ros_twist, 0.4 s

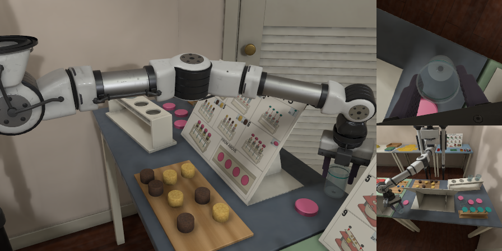R 922 -236 73, 19 12 -97, 54 -84 0, 49. Base. Camera 268 -636 550, 43 78 -45, 88 -48 0

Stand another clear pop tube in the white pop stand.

twist: {linear: {x: 0.007, y: 0.016, z: 0.219}, angular: {x: 0.00, y: 0.00, z: 0.00}}
gripper: {position: 0.039}
cmd_vel: {linear: {x: 0.000, y: 0.000}, angular: {z: 0.000}}
